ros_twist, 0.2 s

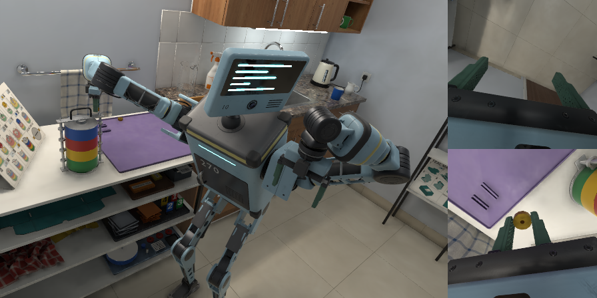R 145 -725 191, 0 -1 -100, 71 71 0, 29. L 304 342 426, 0 0 -100, 0 100 0, 110. Base. Camera 1034 492 921, -76 -41 -50, -56 80 20

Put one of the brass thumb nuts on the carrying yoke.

right_twist: {linear: {x: 0.082, y: 0.130, z: 0.096}, angular: {x: 0.00, y: 0.00, z: 0.73}}
right_gripper: {position: 0.000}
left_twist: {linear: {x: 0.000, y: 0.000, z: 0.000}, angular: {x: 0.00, y: 0.00, z: 0.00}}
left_gripper: {position: 0.110}
cmd_vel: {linear: {x: 0.000, y: 0.000}, angular: {z: 0.00}}
